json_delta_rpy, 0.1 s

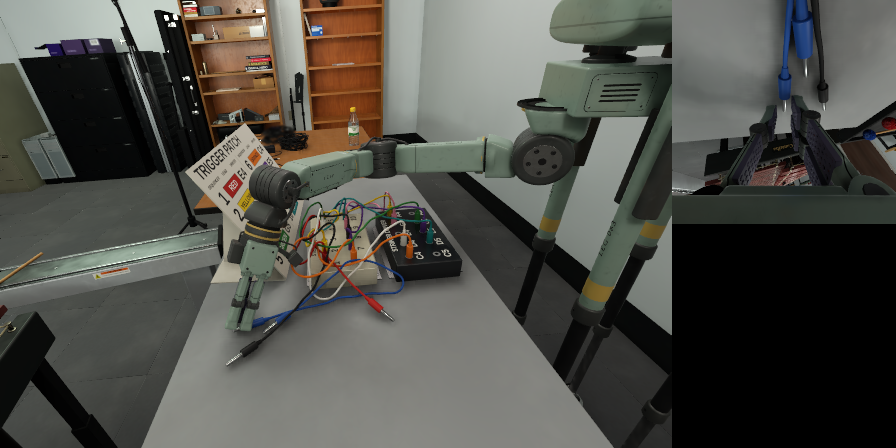R 790 388 30, 24 47 -85, -58 77 27, 18. Base. Camera 502 750 447, 22 -84 -49, -97 -22 -6

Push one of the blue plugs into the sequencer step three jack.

{"arm": {"position": {"x": -0.2, "y": 0.0, "z": -1.6}, "rotation": {"roll": 0.3, "pitch": 0.0, "yaw": 0.2}}}
